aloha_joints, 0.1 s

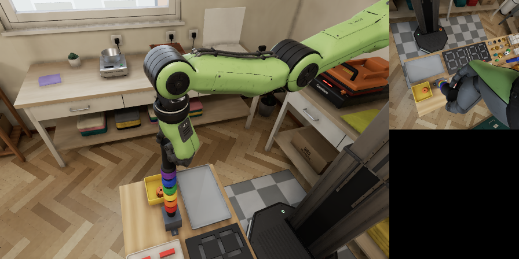R joints 71 -4 33 -107 -120, 680 -162 418, 30 -49 -82, -47 68 -57, 35, tips 14 20 125, 24 68 125, 6 71 125, -10 43 56. Torso joints 927. Base. Camera 772 172 815, -31 -65 -69, -92 38 5
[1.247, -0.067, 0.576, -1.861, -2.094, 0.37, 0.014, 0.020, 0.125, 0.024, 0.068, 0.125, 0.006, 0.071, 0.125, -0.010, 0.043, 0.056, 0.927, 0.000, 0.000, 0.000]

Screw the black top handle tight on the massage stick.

[1.300, -0.061, 0.465, -1.747, -1.620, 0.21, 0.017, 0.035, 0.122, 0.023, 0.065, 0.124, 0.006, 0.064, 0.123, -0.010, 0.043, 0.056, 0.927, 0.000, 0.000, 0.000]
